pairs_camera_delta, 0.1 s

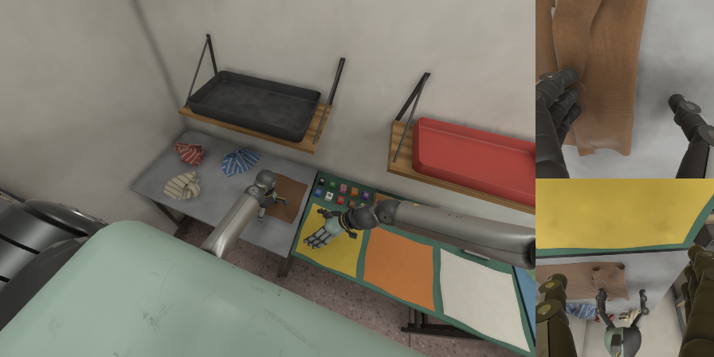R 197 196 791, -46 33 82, -38 76 -52, 126, tips 0 -76 145, 23 74 147, 0 74 147, -23 74 147. L -6 142 898, 0 59 81, -39 75 -54, 99, tips 0 60 145, 23 -58 147, 0 -58 147, -23 -58 146. Base. Head 23 54. Camera 846, 0 -58 -81

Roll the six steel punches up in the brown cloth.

R: position x=+0 y=+0 z=+0 thumb thumb_x=+0 thumb_y=+1 thumb_z=+0 index index_x=+0 index_y=-1 index_z=+0 middle middle_x=+0 middle_y=+0 middle_z=+0 ring ring_x=+0 ring_y=+0 ring_z=+0 | L: position x=+3 y=-4 z=+4 rotation rx=-0.1 ry=-0.1 rz=+0.0 thumb thumb_x=+0 thumb_y=+0 thumb_z=+0 index index_x=+0 index_y=+0 index_z=+0 middle middle_x=+0 middle_y=+0 middle_z=+0 ring ring_x=+0 ring_y=+1 ring_z=+0 | base forward=+0 left=+0 turn_left=+0.0 | head pan=-0.1 tilt=-0.1
